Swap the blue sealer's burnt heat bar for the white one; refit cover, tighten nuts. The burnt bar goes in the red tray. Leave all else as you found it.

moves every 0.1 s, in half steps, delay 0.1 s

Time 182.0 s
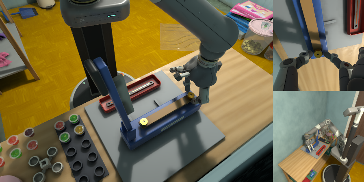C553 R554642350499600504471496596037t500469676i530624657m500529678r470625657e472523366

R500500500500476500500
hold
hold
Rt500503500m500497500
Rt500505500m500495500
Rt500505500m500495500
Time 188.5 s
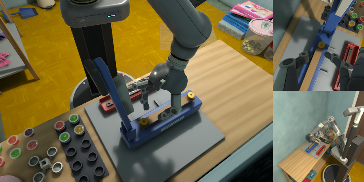C553 R515635326470590468422497563039t500467676i530625657m500530678r470624657e466508375

R478506486
R488504493
hold
hold
hold
hold
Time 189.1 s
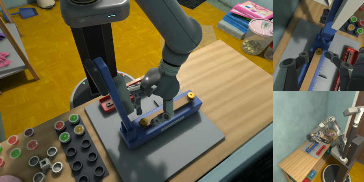C553 R510636323470590468423497563039t500467676i530625657m500530678r470624657e464508374

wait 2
R494516499
R489532495
R489532495
R494520499
R497508501
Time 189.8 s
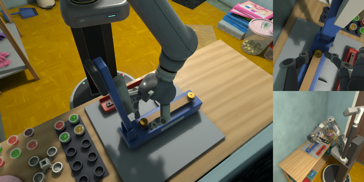C553 R508641322470590468423496563039t500467676i530625657m500530678r470624657e464510372

R498504499
hold
hold
Rt500505500m500496500
Rt500506500m500495500
Rt500506500m500495500
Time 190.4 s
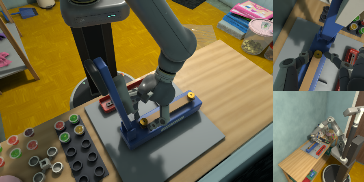C553 R508643322470590468423497563038t500468676i530625657m500529678r470624657e464511372

Rt500506500m500495500
Rt500506500m500495500
Rt500506500m500495500
Rt500500499m500495500
Rt500504498m500496498
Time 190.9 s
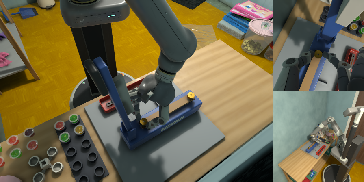C553 R508643322470590468423497563023t500476677i530625657m500522678r470624657e464511372

Rt500510496i500496503m500488495r500495504
Rt500516495i500493506m500481492r500493506
Rt500516494i500493506m500479492r500492506
R500498500500514500500i500492506r500492506
R502498501500528500500i500492506r500492506e506514490
R502498501500534500500i500492506r500492505
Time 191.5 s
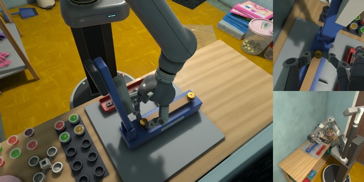C553 R508643322469590468423497564020t500477676i530618663m500520678r470617663e465511372

R500498500500534500500i500492505r500492505
R500498500500534500500i500492505r500492505
R501498498500534500500i500492505r500492505
R501498498500534500500i500492504r500492505
R501498498500532500500r500491504
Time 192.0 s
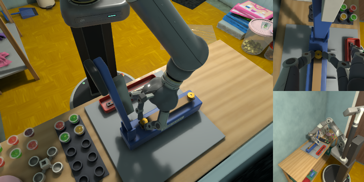C553 R508643322461590481450497586020t500477676i530605672m500520678r470604672e468516369

R500498500500532500500
R500498500498532499500t500515495i500495502m500479491r500495502
R500498500500520500500
R499498502500508500500
hold
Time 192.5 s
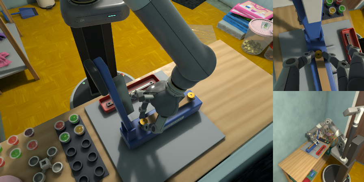C553 R508643321457590492474496596021t500477676i530596676m500520678r470595676e470520367

hold
Rt500511496m500484494
Rt500504499m500494498
Rt500499500m500501500
Rt500498500m500502500
Rt500497500m500503500
R500500500t500497500m500504500
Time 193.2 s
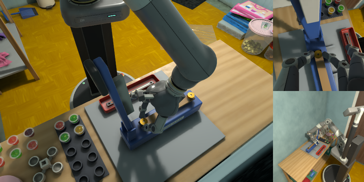C553 R508642322457590492475497597025t500474676i530595676m500522678r470594676e470520367

Rt500494500i500514493m500506500r500514493
Ri500520489m500505500r500517491
Rt500497500i500522486r500517490
Ri500515489m500502500r500516489
R500500500500496500500i500511491r500514490
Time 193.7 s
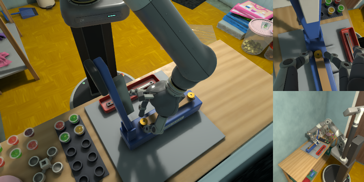C553 R508643322457590492475497597037t500468676i530613666m500528678r470609669e470520367

R500500500500486500500r500511492
R499498502500474500500i500504497e490488505
R498498503500468500500i500502498r500502498
R498500503500468500500
R499500502500466500500
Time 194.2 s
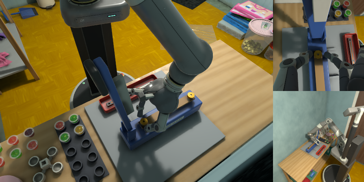C553 R508642322459590484456497590038t500468676i530624658m500529678r470623659e469518368

R499500502500466500500r500503497
R498500503500468500500
R499498502500468500500
R499500502500468500500e481486505
R498500503500470500500
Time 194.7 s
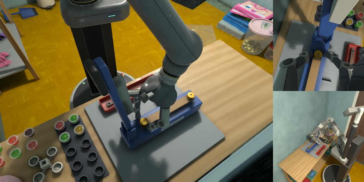C553 R508642322465590473433497574038t500468676i530624657m500529678r470622659e466513371

R497500501500482500500
hold
hold
Rt500506500m500495500r500502498
hold
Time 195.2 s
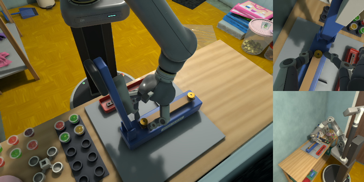C553 R508642322470590468423496563038t500468676i530624657m500529678r470622659e464511371

Rt500506500m500495500
Rt500506500m500495500r500503497
Rt500501500m500495500
Rm500495500
Rt500505498i500500501m500495498
Rt500511496i500497503m500488495r500501499
